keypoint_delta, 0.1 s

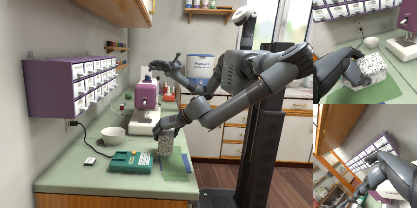R 30 93 1224, -3 14 -99, -99 -16 0, 96, tips 17 -13 122, 29 106 124, 6 107 125, -18 107 121. L 61 362 856, -4 88 47, 100 4 0, 59, tips 13 -13 124, 27 -88 125, 6 -89 125, -16 -90 121. Camera 477, 1 25 97, 100 -4 0

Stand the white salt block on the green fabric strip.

R502499501500501500500500500 L511492481483501500513500501t507468493i499518499m500510499r500503500
